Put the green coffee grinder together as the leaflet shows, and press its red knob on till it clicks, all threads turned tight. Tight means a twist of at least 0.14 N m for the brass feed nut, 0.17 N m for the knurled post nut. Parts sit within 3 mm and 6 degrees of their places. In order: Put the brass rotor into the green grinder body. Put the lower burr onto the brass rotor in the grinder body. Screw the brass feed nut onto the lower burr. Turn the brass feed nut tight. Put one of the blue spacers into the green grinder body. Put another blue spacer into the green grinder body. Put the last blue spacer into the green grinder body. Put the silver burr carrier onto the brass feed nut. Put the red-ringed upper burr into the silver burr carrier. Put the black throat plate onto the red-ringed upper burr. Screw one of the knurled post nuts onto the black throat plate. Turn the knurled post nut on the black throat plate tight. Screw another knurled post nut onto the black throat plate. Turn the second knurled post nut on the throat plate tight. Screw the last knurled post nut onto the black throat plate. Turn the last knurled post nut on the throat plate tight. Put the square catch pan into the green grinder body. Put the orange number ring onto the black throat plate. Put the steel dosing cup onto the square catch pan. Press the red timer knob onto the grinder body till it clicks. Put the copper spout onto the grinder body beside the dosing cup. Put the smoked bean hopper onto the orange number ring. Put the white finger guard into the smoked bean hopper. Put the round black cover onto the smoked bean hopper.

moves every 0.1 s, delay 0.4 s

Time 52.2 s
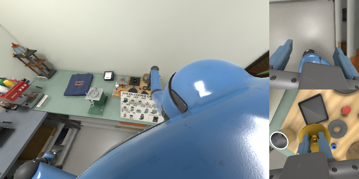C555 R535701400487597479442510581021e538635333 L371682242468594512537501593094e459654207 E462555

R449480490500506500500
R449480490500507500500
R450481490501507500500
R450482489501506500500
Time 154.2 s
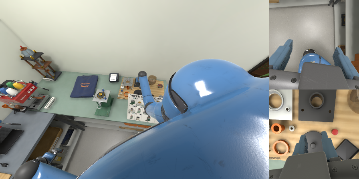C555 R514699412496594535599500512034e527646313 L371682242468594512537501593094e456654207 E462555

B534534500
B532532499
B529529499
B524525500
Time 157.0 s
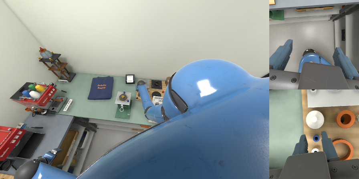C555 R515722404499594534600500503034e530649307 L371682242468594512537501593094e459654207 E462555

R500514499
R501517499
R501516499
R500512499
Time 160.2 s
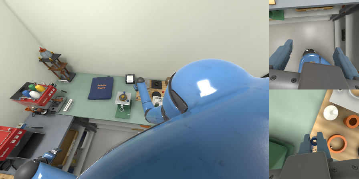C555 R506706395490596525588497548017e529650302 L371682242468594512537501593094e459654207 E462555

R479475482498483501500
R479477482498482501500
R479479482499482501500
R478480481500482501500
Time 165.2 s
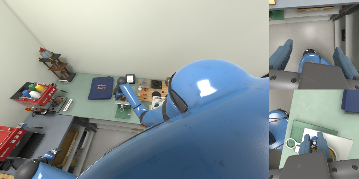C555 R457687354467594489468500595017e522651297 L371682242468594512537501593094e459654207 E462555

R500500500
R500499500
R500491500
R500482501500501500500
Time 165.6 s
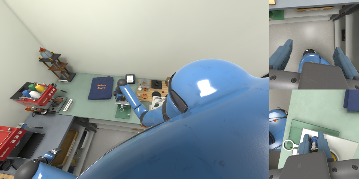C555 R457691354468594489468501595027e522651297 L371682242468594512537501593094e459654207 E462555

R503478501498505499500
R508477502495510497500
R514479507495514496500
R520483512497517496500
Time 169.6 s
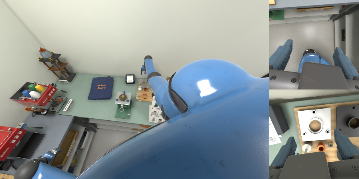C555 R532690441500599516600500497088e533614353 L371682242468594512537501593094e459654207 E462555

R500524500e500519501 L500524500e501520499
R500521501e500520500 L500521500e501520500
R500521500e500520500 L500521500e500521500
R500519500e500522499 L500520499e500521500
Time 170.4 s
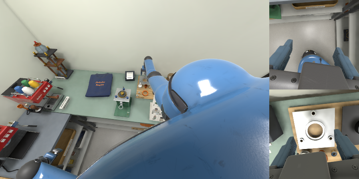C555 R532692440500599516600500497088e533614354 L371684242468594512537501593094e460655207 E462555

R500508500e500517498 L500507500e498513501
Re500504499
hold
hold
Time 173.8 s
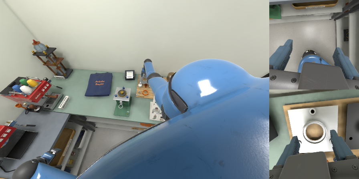C555 R531698439500598518600500497058e533615353 L370680243468594512537500593094e458654208 E462555

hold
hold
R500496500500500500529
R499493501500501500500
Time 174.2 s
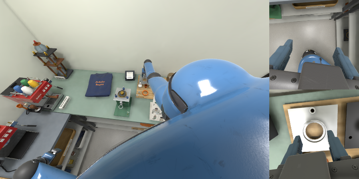C555 R532698439500598518600500497059e533615352 L371680242468594512537501593094e458654207 E462555

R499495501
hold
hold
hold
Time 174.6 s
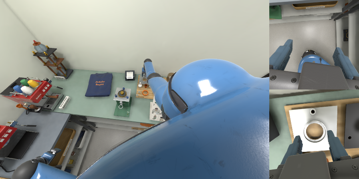C555 R531696439500598518600500497061e533615352 L370680242468594512537501593094e458654208 E462555

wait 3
R500502500e500500503 L500502500
R500509500e500505503 L500509500e500509500
R500517500e500512503 L500517500e500516500
R500522500e500514504 L500522500e501519500
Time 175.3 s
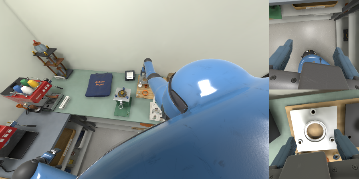C555 R531696439500598518600500497088e533615352 L371680242468594512537501593094e458654207 E462555

R500522500e500513504 L500521500e501519499
R500519500500500500500e500516502 L500519500e500519500
R500513500e500523498 L500514500e498520501
R500506500e500521496 L500506500e497515501
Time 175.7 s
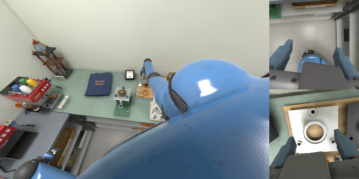C555 R531697439500598518600500497088e533614354 L371681242468594512537501593094e459655207 E462555

hold
hold
hold
hold
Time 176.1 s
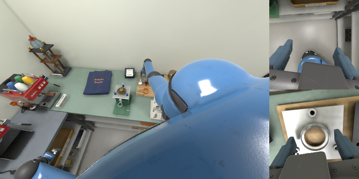C555 R531696439500598517600500497088e533614353 L371681242468594512537501593094e458654207 E462555

R501502500
R501504500
R500505500
R500505500
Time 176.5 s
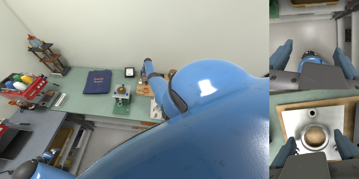C555 R531696439500598517600500497088e533614353 L370680243468594512537501593094e458654208 E462555

L500500499
hold
hold
R500500500500500500471 L500500500
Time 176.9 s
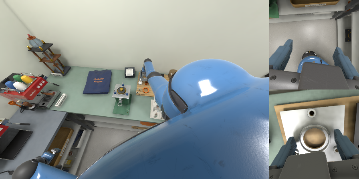C555 R531698439500598517600500497088e533612354 L370680243468594512537501593094e458654207 E462555

hold
hold
hold
hold
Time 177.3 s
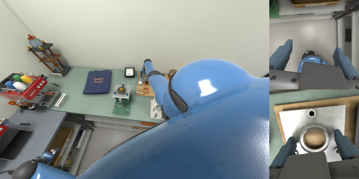C555 R531698439500598517600500497088e533611355 L370680242468594512537501593094e458654207 E462555

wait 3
R500498499 L500498500
R500493499e500494500 L500493500e500494500
R500485500e500482502 L500486500e501486500
R500477501e500479501 L500480499e501480500
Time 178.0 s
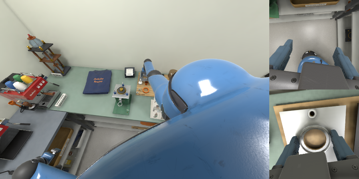C555 R531698439500598518600500497073e533611355 L370680242468594512537501593094e458654207 E462555

R500473499e500486496 L501476499e499480500
R500472499e500488495 L500475499e498480501
R500477499e500483498 L500478499e499480500
R500478500e500480500 L500479500e500480500
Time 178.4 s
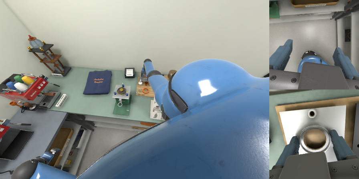C555 R531698439500598517600500497073e533610354 L370680242468594512537501593094e458652207 E462555

R500479500e500480500 L500480500e500480500
R500480499e500479500 L500480500e500480500
R500480499e500478501 L500480499e501479500
R500478500e500478500 L500480499e501479500
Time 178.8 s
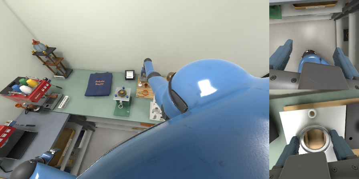C555 R531696439500598517600500497073e533612353 L371678242468594512537501593094e458653208 E462555

R500477500e500480500 L500480499e500480500
R500479499e500479501 L500481500e500480500
R500485499e500472505 L500485500e502479499
R500492500e500478506 L500493499e503487499
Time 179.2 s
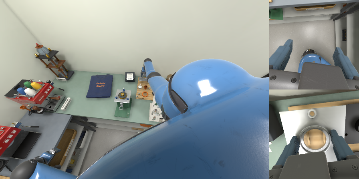C555 R531697439500598517600500497073e533612353 L371678242468594512537501593094e458653208 E462555

Re500492503
L500499500
hold
hold
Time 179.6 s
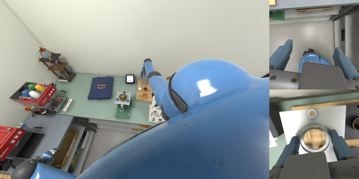C555 R531698439500598517600500497073e533611355 L370680242468594512537501593094e459653207 E462555

R499498499
R496495493
R492492487499500500500
R488491483
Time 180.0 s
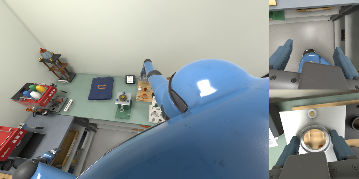C555 R531698439500598517600500497073e533611354 L371680242468594512537501593094e459654207 E462555

R482486476499500500500
R478483468498500500500
R475481464498499499500
R472480461498500500500
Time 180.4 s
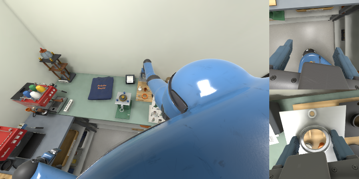C555 R529696436500599517600500497073e532622346 L370680242468594512537501593094e458654207 E462555

R470480460498500500500
R470480460498499500500
R470480460498500501500
R470481460498500501500
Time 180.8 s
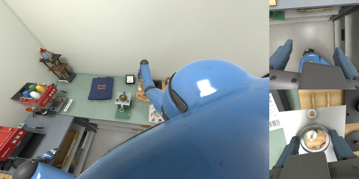C555 R519689421501599514600499497073e528636332 L371680242468594512537501593094e458654207 E462555

R469482459
R468482460500500501500
R467484460501500502500
R466487461503499502500
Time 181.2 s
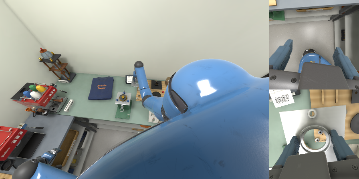C555 R506681403501599512600500497073e524643320 L371680242468594512537501593094e459654207 E462555

R465489461504499502500
R465492461505500502500
R466497462504500501500
R468503464501500499500
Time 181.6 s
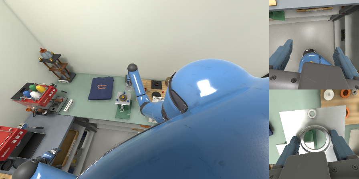C555 R492674385499599513600501498073e521647308 L371680242468594512537501593094e459654207 E462555

R477508474
R490511488498500498500
R498510497
R499505499
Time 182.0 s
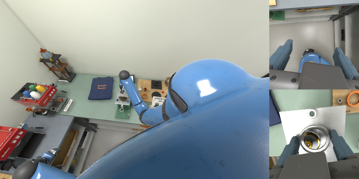C555 R477672368498598520600503498073e520650298 L371680242468594512537501593094e458654207 E462555

R500502499499500500500
R500501499
hold
hold
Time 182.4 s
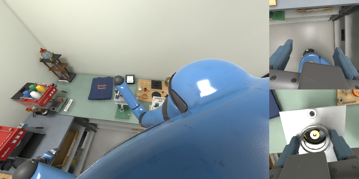C555 R473676363500598518600500498073e520651296 L371680242468594512537501593094e459654207 E462555

hold
hold
R500499500500500499500
R500500500500500498500
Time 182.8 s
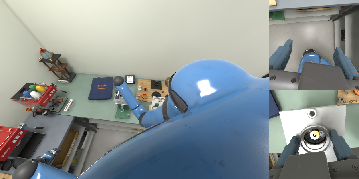C555 R473677363500599517600500498073e519651296 L371680242468594512537501593094e459654207 E462555

R500502500500500498500
R500503499500500498500
R500504499500500498500
R500504500
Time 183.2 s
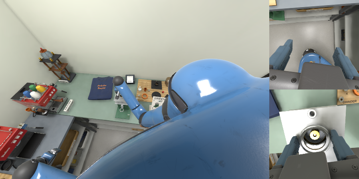C555 R472677363502598517600499498073e519650296 L370680242468594512537501593094e458654207 E462555

R499504500
R499504499
R500504499
R500504500
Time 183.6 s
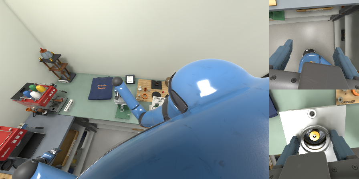C555 R472679363504598517600496498073e519650297 L371680242468594512537501593094e459654207 E462555

R500504500
R500504500
R499504500
R499504500
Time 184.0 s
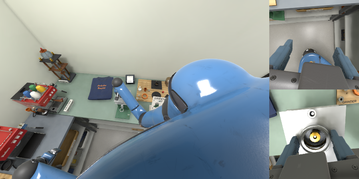C555 R472682363504598517600496498073e519651296 L371680242468594512537501593094e459654207 E462555

R499504500
R499504500
R500503500
hold
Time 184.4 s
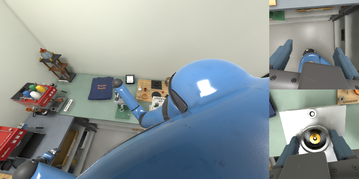C555 R472684363504598517600496498073e519651296 L370680242468594512537501593094e458654208 E462555

hold
R500501500500500502500
R501503500501500503500
R501504500501500503500
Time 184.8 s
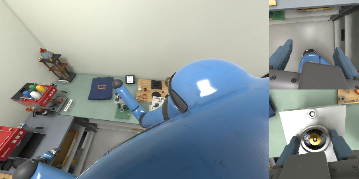C555 R472685363504598517600496498073e520651295 L371680242468594512537501593094e458654207 E462555

R501505500500500502510
R500503499500500500508
R500500499
hold
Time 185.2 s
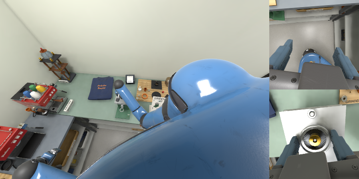C555 R472687363501598518600500498073e521651294 L371680242468594512537501593094e458654207 E462555

R500498500
R501490500499499500500
R504482502498499499500
R516479511497497499500
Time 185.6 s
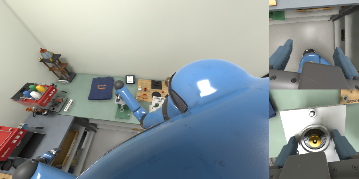C555 R472688363501598518600500498081e522652294 L371680242468594512537501593094e459654208 E462555

R529479521496495499500
R539486527497495499500
R542493531498496500500
R544497531498496500500
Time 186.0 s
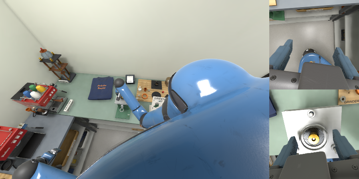C555 R476681365501599515600499501081e521651297 L371680243468594512537501593094e459654208 E462555

R544497531499496500497
R544498530499497500500
R543497530498497500500
R543497529497496500500
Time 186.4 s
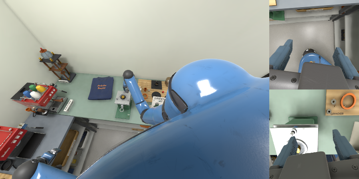C555 R493677378500599511600499508081e523649304 L370680242468594512537501593094e458654207 E462555

R544497529497496500500
R544497530497497500500
R544497530497497500500
R544498530497497499500
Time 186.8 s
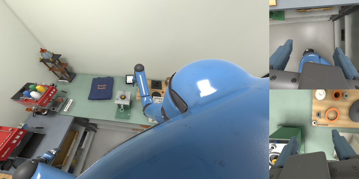C555 R513676391499600507599500514078e528646314 L371680242468594512537500593094e459654208 E462555

R543500530497496499500
R542501531498496500500
R542503532499497500500
R542506533500497499500
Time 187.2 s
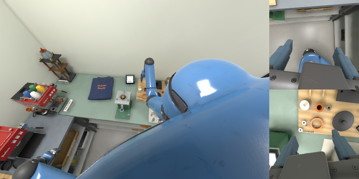C555 R532675405498600502598502519078e535639327 L370680242468594512537500593094e458654207 E462555

R540509533501497499500
R533512528501497499500
R527515524502497499500
R521516519
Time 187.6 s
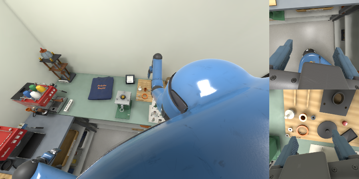C555 R551677419498600499597502524078e543627341 L371680242468594512537500593094e459654207 E462555

R512515511501499500500
R505512505501499500500
R501508502
R500504501
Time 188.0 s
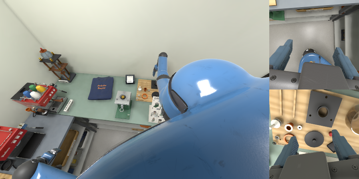C555 R564683430498600500596501528078e550612352 L370680242468594512537501593094e458654207 E462555

hold
hold
hold
B498498500
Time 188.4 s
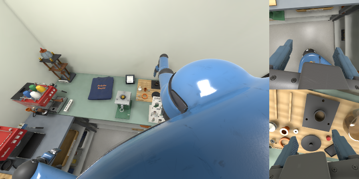C555 R566687431498600501596501529078e551607356 L371680242468594512537501593094e458654207 E462555

B494494500
B489489500
B484485500
B480480501
B476476501
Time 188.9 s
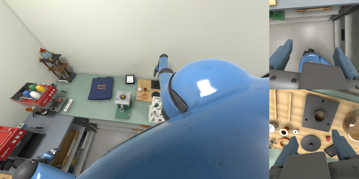C555 R566687431499600501596501529078e552607355 L371681242468594512537500593094e460654207 E462555

B473473500
B471472500
B469470501
B468468501
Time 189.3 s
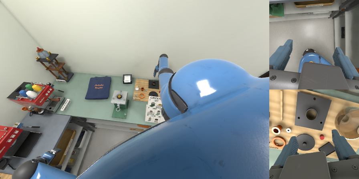C555 R566687432499600501596501529078e552607356 L371680242468594512537500593094e459654208 E462555

B467467500
B467468500
B467469501
B469470501
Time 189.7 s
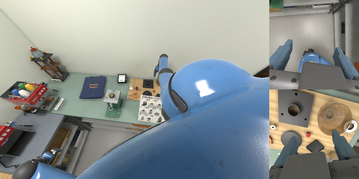C555 R566687431499600501596501529078e552607355 L371680242468594512537501593094e459654207 E462555

B472472500
B475475500
B478478501
B482482501
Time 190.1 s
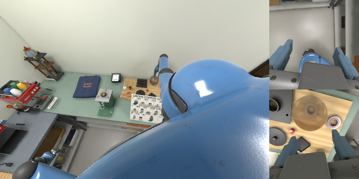C555 R565687432498600501596501529078e551607356 L370680242468594512537501593094e458654207 E462555

B487487500
B491492500
B495496500
hold
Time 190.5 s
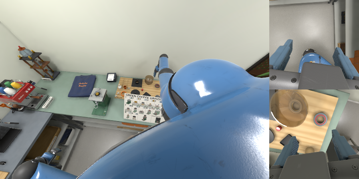C555 R565687432498600501596501529078e551607356 L370680242468594512537501593094e458654207 E462555

hold
hold
hold
hold
